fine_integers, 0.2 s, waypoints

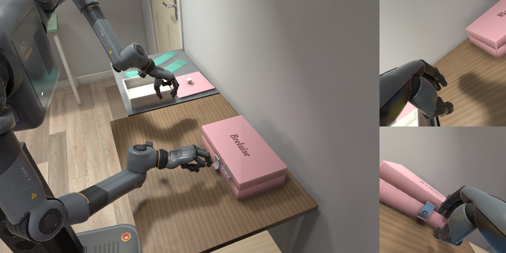R 514 -40 70, 60 -3 -80, 79 -5 60, 31, tips 16 23 123, 26 70 125, 6 70 125, -13 41 66. L 449 322 145, 0 -1 -100, -99 -17 1, 37, tips 17 -20 124, 26 -73 124, 6 -74 125, -13 -40 66. Base. Camera 378 -701 793, 12 77 -63, 98 -19 -5
51355,-4011,7043,18978,17846,6036,3094,1610,2277,12327,2563,7031,12519,560,7013,12496,-1317,4072,6563,44928,32199,14513,23896,-20178,102,3677,1714,-1994,12392,2590,-7288,12445,560,-7355,12456,-1311,-4025,6627,0,0,0

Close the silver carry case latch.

50103,-7550,9751,19295,18371,5589,3233,1616,2204,12330,2530,7121,12510,560,6996,12511,-1335,4068,6635,44930,32170,14533,23914,-20166,118,3668,1718,-2001,12393,2548,-7277,12441,560,-7339,12451,-1326,-4067,6617,1,1,0
